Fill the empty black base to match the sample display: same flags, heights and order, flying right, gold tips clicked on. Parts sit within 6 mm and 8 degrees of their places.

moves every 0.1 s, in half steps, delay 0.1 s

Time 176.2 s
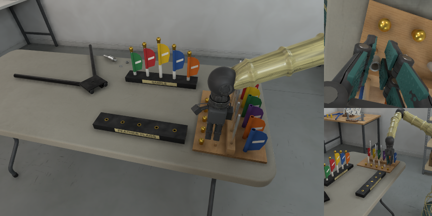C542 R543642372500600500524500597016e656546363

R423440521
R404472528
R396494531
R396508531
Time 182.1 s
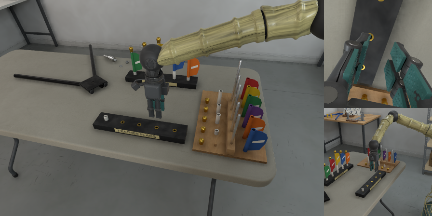C542 R494637397500600501523499597034e604543374

R608520483
R608518483
R608516480
R606518481
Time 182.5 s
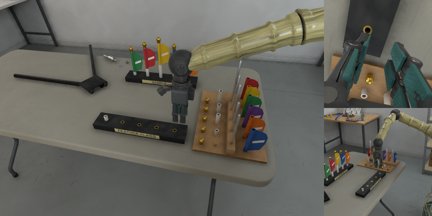C542 R517640393499600501523499597034e626544372

R608520480
R605520483
R600522483
R573524487
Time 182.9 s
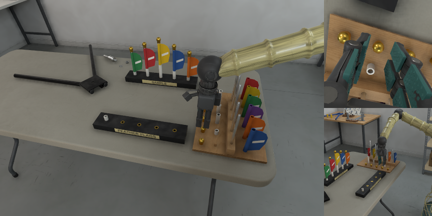C542 R540645389499600501523499597034e648547366

R542524491
R517516496
R504506498498500499500
hold
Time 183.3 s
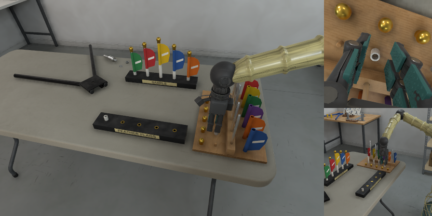C542 R548649387500600500523500597034e658551363

hold
hold
hold
R498498499
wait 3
R498514499
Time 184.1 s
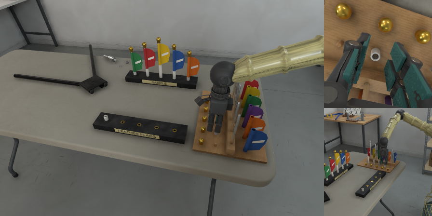C542 R548649387500600500523500597034e658551363

R498528499
R498532499
R500526500
R500518500
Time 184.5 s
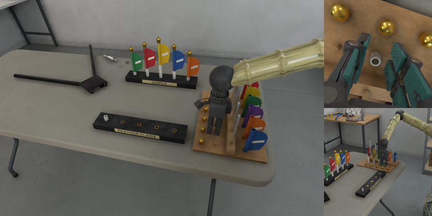C542 R548653387500600500523500597034e657552364

R498510499
R498504499
hold
R498498499500500500466
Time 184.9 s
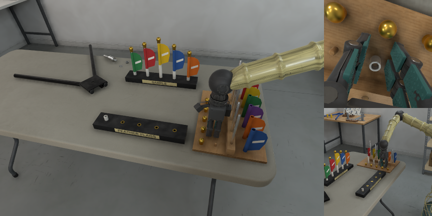C542 R548656387500600500523500597034e656553365

hold
hold
R500500500
R500498500
